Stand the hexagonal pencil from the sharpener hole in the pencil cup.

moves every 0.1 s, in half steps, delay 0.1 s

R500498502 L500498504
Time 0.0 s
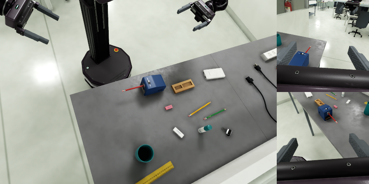C564 R437625365586550491489501401110e366615444 L575627403417510445444498583110e596625513

B500500506
B500500521
B500500538
L502500504 B500500546
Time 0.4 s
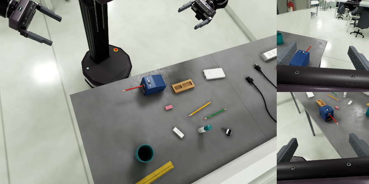C564 R444625363587550497495501400110e369615438 L579627409421510440439498580110e594625521

B500500544
B500500531
B500500513
hold
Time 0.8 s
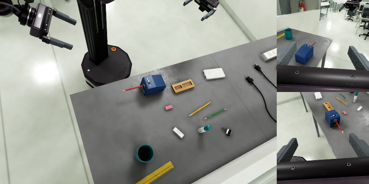C564 R456624361586550505505501400110e374615429 L587627421427510432432498573110e590625532

hold
R498500502
hold
hold
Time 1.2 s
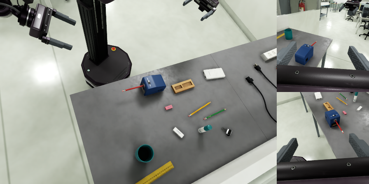C564 R456625361587550505505501400110e374615429 L586627420427510433432498574110e590625533

R510506499508510499496
R519514494516520500492
R523520492520524500500
R527522491522528500489
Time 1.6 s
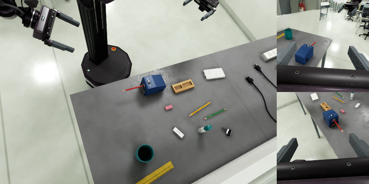C564 R459628360587550499492512401102e374621429 L586627420427510433432498574110e590625533

R529522491524530499500
R529522493524530499496
R527522491524530501500
R527520491524528501496
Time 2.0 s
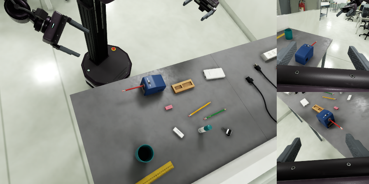C564 R465632358586550490473528408095e375626429 L586627420427510433432498574110e590625533

R527522491524528499500e507524489
R527522491524530499496
R527522491522530500500
R527524493522530500497
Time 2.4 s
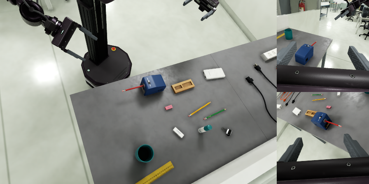C564 R472638354582553480452546425087e377631427 L586627420427510433432498574110e590624533

R527522493524530499500
R527522493524528499496
R527524493524528501500
R527524493524530501496e504498464
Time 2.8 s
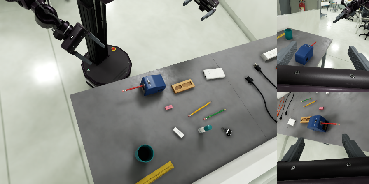C564 R478643353578557473440557444080e377631424 L586627420427510433432498573110e590625533

R527522493524530501500e504498458
R525522493524528501496
R525524493524528499500
R527524493522530498497
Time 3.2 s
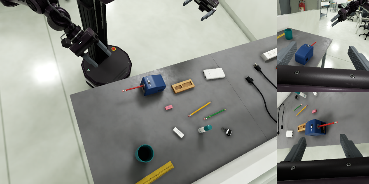C564 R485649350571563467429566474072e378629414 L586627420427510433432498573110e590625533

R527524495522530500500
R527524495524530501496
R525522493524530499500
R525524495524528499496
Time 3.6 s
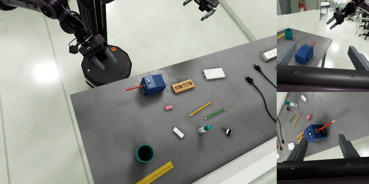C564 R491654348564568464427568500065e380625405 L586627420427510433432498573110e590625533

R525524495524528501500e529480433
R527524495524530501496
R527522493524530501500
R525524495524528501497
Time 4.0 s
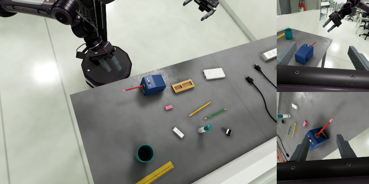C564 R497661346555576465431565532057e388619388 L586627420427510433432498573110e590625533

R525524495524530499500
R525524497524530499496
R525524497524528501500
R525524495524528501500
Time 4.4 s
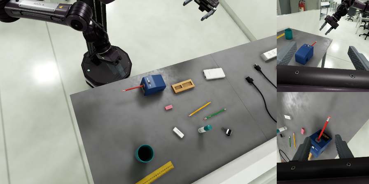C564 R503667345547582468441556558050e397613376 L586627420427510433432498573110e590625533

R525524495524530499500
R525524495524530499500
R523524494522528500500
R523524494522528500500
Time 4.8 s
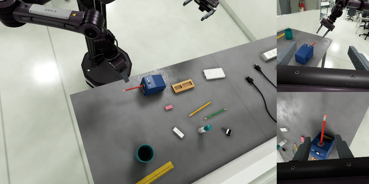C564 R509672343541587474457544579050e407609368 L586627420427510433432498573110e590625533

R519524494520524498500
R513518495516520500500
R506508499
hold
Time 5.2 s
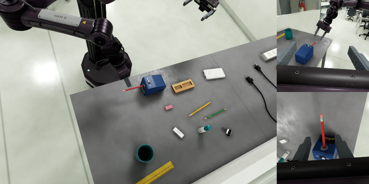C564 R512677341538590479469534589050e413608365 L586627420427510433432498573110e590625533

R498498502500500498500
hold
R498498502500500500500
hold
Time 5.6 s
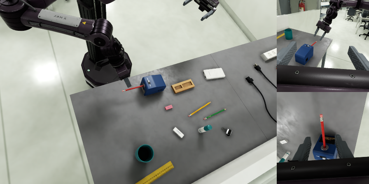C564 R512677341538590479469534589050e412608365 L586627420427510433432498573110e590625533

R500502500
R503524494
R505548487500500500482
R508558483
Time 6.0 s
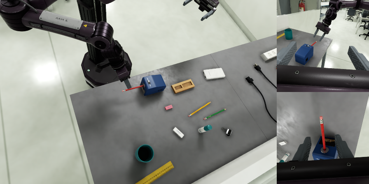C564 R513681340538590479469534589050e413608365 L586627420427510433432498574110e590625533

R508556483500500500472e525500489
R505544487e523498490
R503530490e517500492
R500514498e511500495
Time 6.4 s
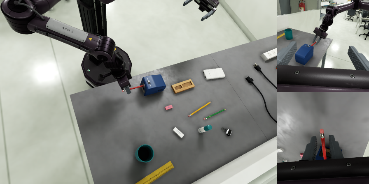C564 R515693336538590479469533589022e417608362 L586627420427510433432498574110e590625533

hold
hold
R498498502498500500478
hold
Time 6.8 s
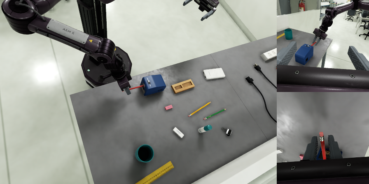C564 R515693336538590479469534589022e417608362 L586627420427510433432498573110e590625533

R500500502500500500500
hold
R498498502
hold
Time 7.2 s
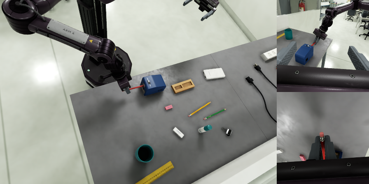C564 R515694336538590479469534589007e417608362 L586627420427510433432498574110e590625533

hold
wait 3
R500496504
hold
R500496504
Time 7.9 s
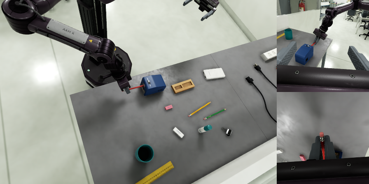C564 R514693336538590479469534589006e417608362 L586627420427510433432498574110e590625533

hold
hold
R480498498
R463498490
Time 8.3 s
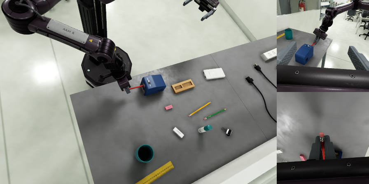C564 R514693336538590479470534589006e417608362 L586627420427510433432498574110e590625533

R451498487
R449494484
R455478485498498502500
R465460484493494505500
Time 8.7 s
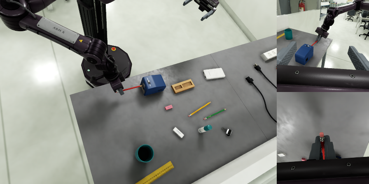C564 R505693333538590479469534589006e409610367 L586627420427510433432498574110e590625533

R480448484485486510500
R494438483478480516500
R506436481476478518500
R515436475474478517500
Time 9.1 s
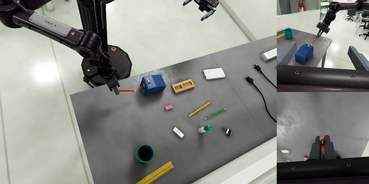C564 R500680328533590472456541580006e407609368 L586627420427510433432498574110e590625533

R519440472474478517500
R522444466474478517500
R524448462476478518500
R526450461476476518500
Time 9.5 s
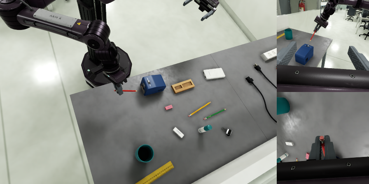C564 R504669322528588461440547564006e412607365 L586627420427510433432498574110e590625533

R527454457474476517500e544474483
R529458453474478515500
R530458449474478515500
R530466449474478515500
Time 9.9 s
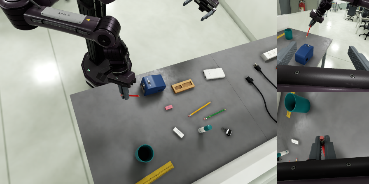C564 R510659312524583450424548543006e421602361 L586627420427510433432498573110e590625533

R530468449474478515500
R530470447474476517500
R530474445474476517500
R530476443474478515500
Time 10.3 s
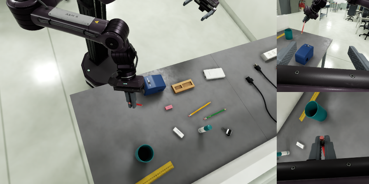C564 R518652298524574438411542516006e430599359 L586627420427510433432498573110e590625533

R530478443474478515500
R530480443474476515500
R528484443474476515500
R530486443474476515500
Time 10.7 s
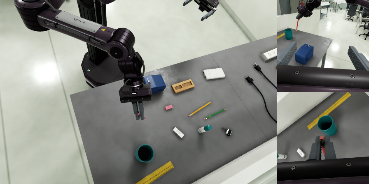C564 R525648285527565429405531492006e435598358 L586627420427510433432498573110e590625533

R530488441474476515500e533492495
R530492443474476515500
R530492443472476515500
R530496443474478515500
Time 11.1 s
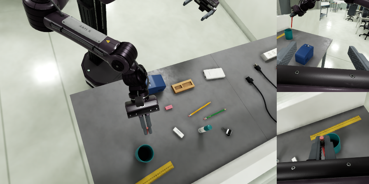C564 R532646271533555423406515471006e441597357 L586627420427510433432498573110e590625533

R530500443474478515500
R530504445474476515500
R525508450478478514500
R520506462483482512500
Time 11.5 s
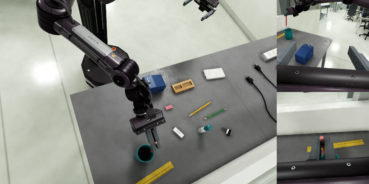C564 R539647258540544420411496454006e450599356 L586627420427510433432498573110e590625533

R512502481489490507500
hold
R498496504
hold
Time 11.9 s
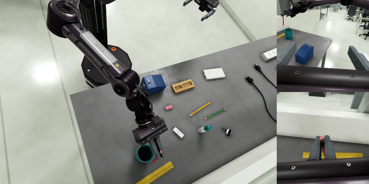C564 R542648253543541419415489449006e453600356 L586627420427510433432498574110e590625533

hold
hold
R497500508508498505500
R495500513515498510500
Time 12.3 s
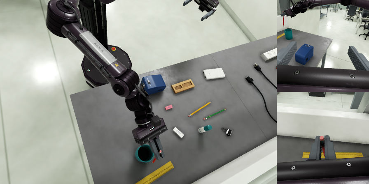C564 R541648253543542420415489449006e453600356 L586627420427510433432498573110e590625533

R490504519519500512500
R487516525521500512500
R493542523517500510500
R502566518511500507500
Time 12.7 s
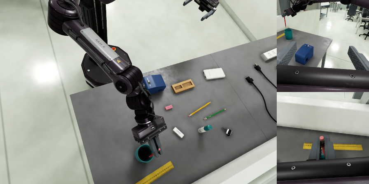C564 R540650257540554426416489447006e454598357 L586627420427510433432498574110e590625533

R507578513
R507574509e530530501
R505564509
R501552508
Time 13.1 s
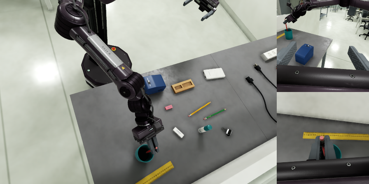C564 R541666259538560429416489446006e459603357 L586627420427510433432498573110e590625533

R499540508
R499526506
R500512504
hold
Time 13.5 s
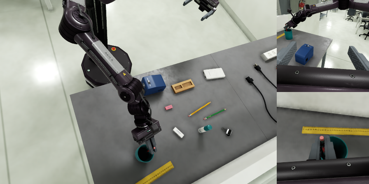C564 R542676260538559429416489446006e461607357 L586627420427510433432498574110e590625533

hold
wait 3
R496496502
hold
R498496504
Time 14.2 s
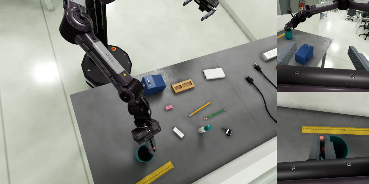C564 R542676260538559429416489446006e461608357 L586627420427510433432498574110e590625533

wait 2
R498496504500500500532
R495494506502498500500
R490482519
R482466532500500500540
